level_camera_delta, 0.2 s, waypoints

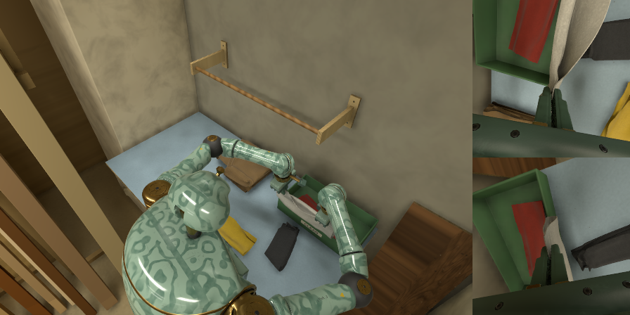R 338 976 615, 15 98 15, -72 21 -66, 3. L 186 976 774, 14 98 15, -71 21 -67, 4. Base. Camera 1158, -2 70 71, 100 2 0

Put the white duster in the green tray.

R539506498501501498498 L541506501501501499496 B500500500
